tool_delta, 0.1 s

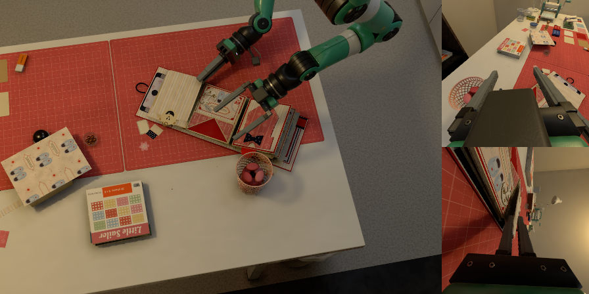R 2 1511 829, -72 28 -64, -29 -95 -10, 9. L 73 1359 617, -77 45 -45, -56 -14 81, 80. Base. Camera 1554, 4 93 37, 100 -4 0

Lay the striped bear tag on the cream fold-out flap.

R500499496503500500501 L500500500 B500500500
